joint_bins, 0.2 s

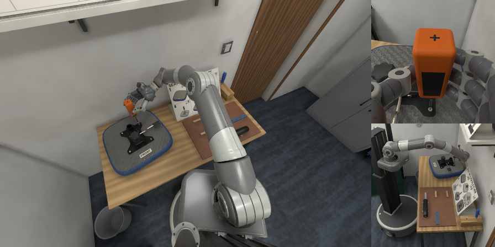R joints -19 69 20 58 19 92 -58, 523 537 259, -59 69 -43, 76 65 -1, 36, tips 0 -31 175, 30 28 178, 0 28 178, -30 28 178. Torso joints 856. Base. Head 5 57. Camera 9 163 932, 54 5 -84, 9 -100 0

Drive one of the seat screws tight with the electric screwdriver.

128 131 128 126 128 128 127 36 128 128 128 128 128 128 128 128 128 128 128 128 128 128 128 128 128 128
